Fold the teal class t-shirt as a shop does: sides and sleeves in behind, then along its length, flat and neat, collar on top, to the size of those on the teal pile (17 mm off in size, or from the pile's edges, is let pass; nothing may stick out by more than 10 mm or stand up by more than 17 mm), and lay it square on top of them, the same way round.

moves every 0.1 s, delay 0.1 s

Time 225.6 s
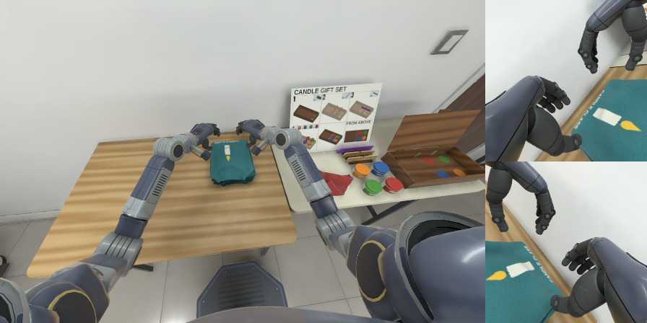C552 R501628380470589534441455566050t515514624i521579625m504580625r487580621l472582609e566623284 L468627375520589541462546420050t514486624i521421625m504420625r488420622l472418609e420621268 E492552

R513497469502498503500 L495498467502502498500e503513470
R514498469502498502500 L494499466502502498500e506513467
R513499468502498502500 L494499465503501499500e513514466
R513499468502498502500 L494499465503501499500e519513465
R514499468502498502500 L494499466502502499500e526511466
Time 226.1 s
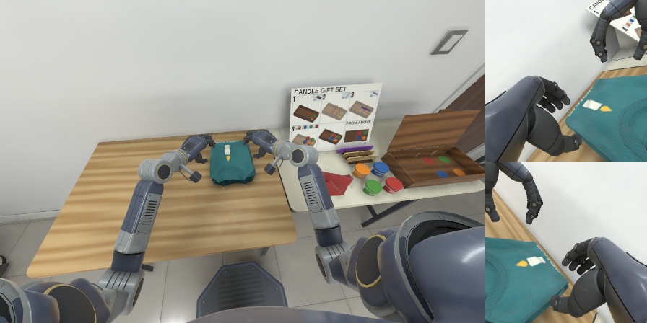C552 R508626363464586537441449562050t515514624i521579625m504580625r487580621l472582609e564630266 L465626357523586545461551423050t514486624i521421625m504420625r488420622l472418609e425629249 E492552

R514500470502499502500 L495500467502502499500e533509468
R513501471502499502500 L495501468502502499500
R513501471501498501500 L495501469502502499500
R513501472501498501500 L495500470502501499500
R512501474502499502500 L496501471501501499500
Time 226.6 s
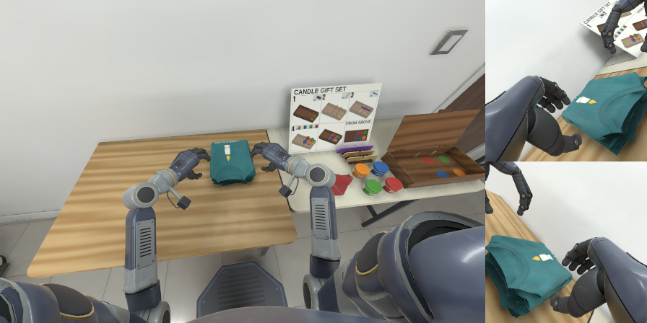C552 R516626347460583539441444559050t515514624i521579625m504580625r487580621l472582609e552633247 L462626340527583549460556427050t514486624i521421625m504420625r488420622l472418609e445633232 E492552

R511500476502499502500 L496502472501502499500
R510501477501498501500 L496502474501502499500
R509501479501498501500 L497502477501501499500
R508501481501499501500 L497502480501501500500
R507501483e482495492 L497501482501501500500
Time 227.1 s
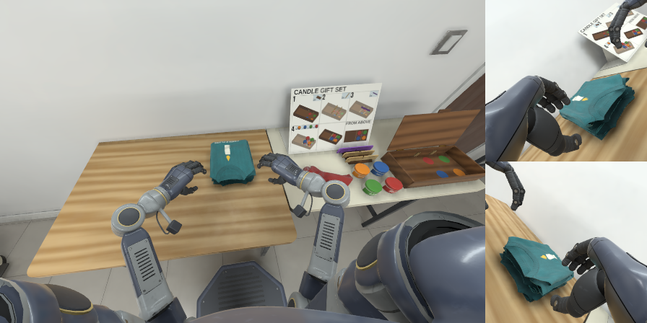C552 R521627336457581541441441555050t515514624i521579625m504580625r487580621l472582609e538631237 L461626328529581551460559430050t514486624i521421625m504420625r488420622l472418609e468629224 E492552

R506500486501499501500 L498501484501501499500
R505500488 L498501486
R504501490 L498500489500501500500
R503501493 L499500492
hold
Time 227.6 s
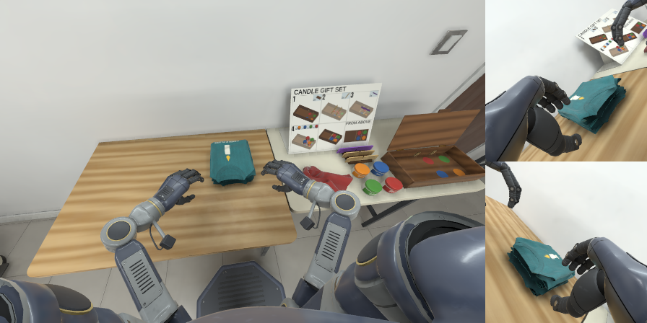C552 R524627329456579541442439554050t515514624i521579625m504580625r487580621l472582609e531628233 L459627319530580552459560432050t514486624i521421625m504420625r488420622l472418609e476626221 E492552

hold
hold
R500496499501500501500t500493500i500507500m500507500r500507500l500507500 L499497499501500499500t501507500i500493500m500493500r500493500l500493500
R501493499t500485500i500515500m500515500r500515500l501511499 L499493499t501515500i500484500m500485500r500485500l500487498
R502491499501500501500t500479500i500522500m500522500r500518500l501515496 L498491499502500499500t500521500i500478500m500478500r500478500l500483495e500501504
R502489500501500501500t500480499m500519500r500517500l500512495 L498489499t500519498i500483499m500481500l500486494e499501504
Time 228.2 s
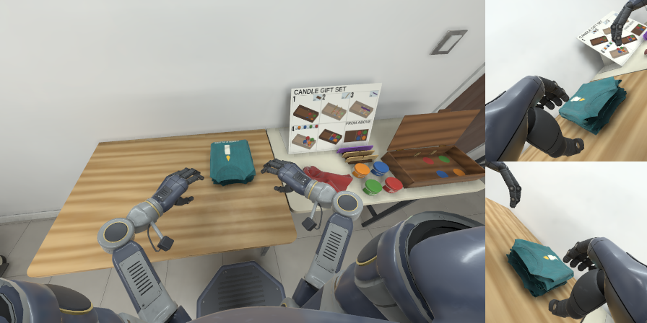C552 R525626328455579542442438554072t515504625i521591626m504591626r487591622l472592608e531628233 L459625319531579552459561432072t515497625i521409626m504409625r487409622l472408608e476626222 E492552

R503488500501500502500l500509496 L498488500502500499500m500488500r500490499l500491495
R503487500502500502500i500504499r500507500l499507496 L498488500502500499500i500496499r500495499
R503487500502500502500 L497487499502500499500
R502486500 L497485499502500499500
R502486500501500502500 L497485499502500498500t500501500
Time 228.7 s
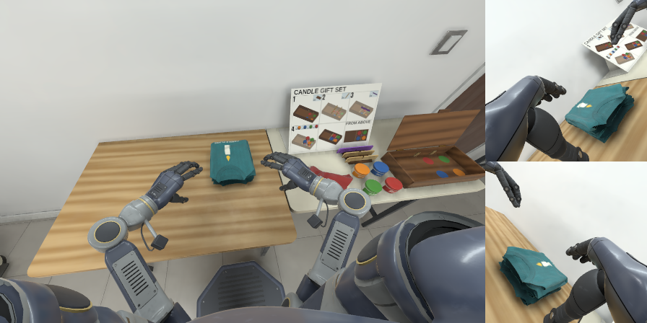C552 R526620329453576544444435552096t515488623i521604625m504606626r487606622l472604602e533630235 L458619319533577555460564434096t515511623i521397625m504394625r487394621l473399604e474627223 E492552

R503485500502500502500l500499501 L497486499502500498500
R503486500502500502500 L497487499503500499500
R502487500502500501500l500500501 L497487499503500499500
R502488499502500501500 L497488499502500499500
R502489499 L498489499501500499500
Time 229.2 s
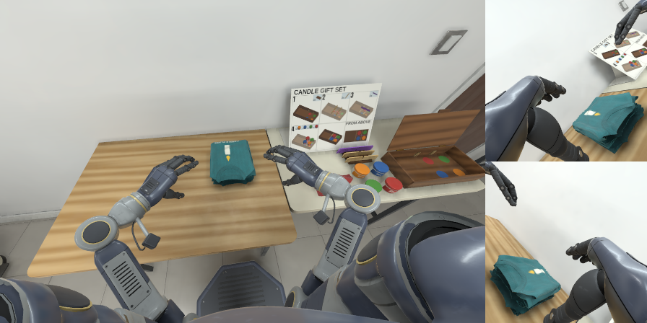C552 R527612330450574546446432550096t515488623i521605625m504606626r487607622l472604603e537631238 L456611319534574558462568437096t515512623i521396625m504394625r487393621l473399604e469629225 E492552

R502491500501500501500 L498491499501500499500
R501492500501500502500 L499492499501500499500
L499495499501500499500
hold
L500500499
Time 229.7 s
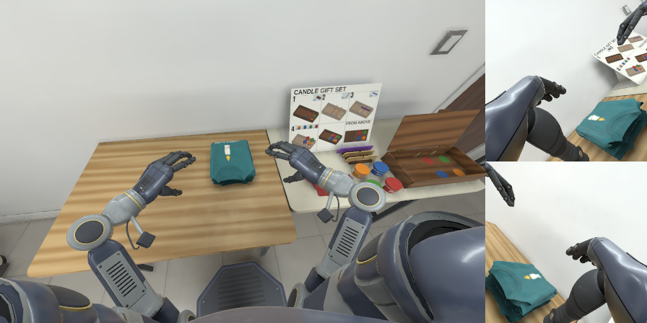C552 R528608330449572547448430549096t515488623i521605625m504606626r487607622l472603603e540632240 L455607320536572560463570438096t515512623i521396625m504394625r487393621l473399604e466630226 E492552

hold
hold
hold
hold
hold
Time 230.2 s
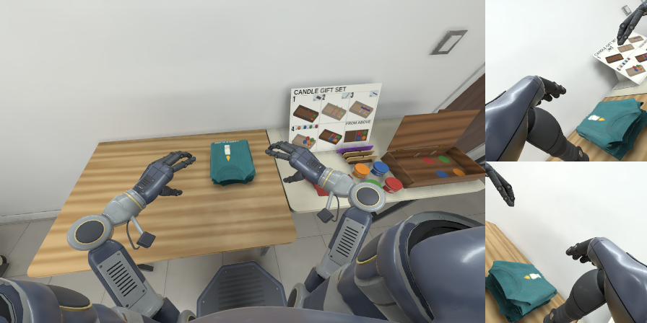C552 R528608330449572547448430549096t515488623i521605625m504606626r487607622l472603603e540632240 L456607320536572560463570438096t515512623i521396625m504394625r487393621l473399604e466630226 E492552

hold
hold
hold
hold
hold
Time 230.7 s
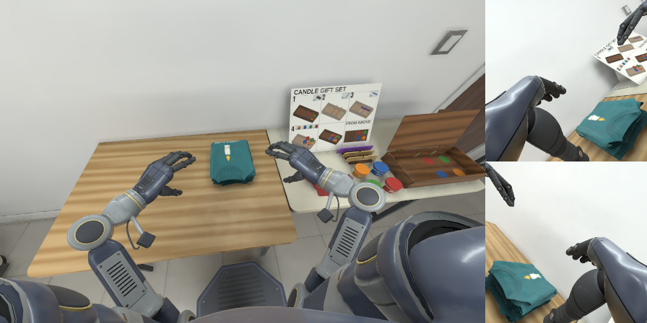C552 R528608330449572547448430549096t515488623i521605625m504606626r487607622l472603603e540632240 L456607320536572560463570438096t515512623i521396625m504394625r487393621l473399604e466630226 E492552

done
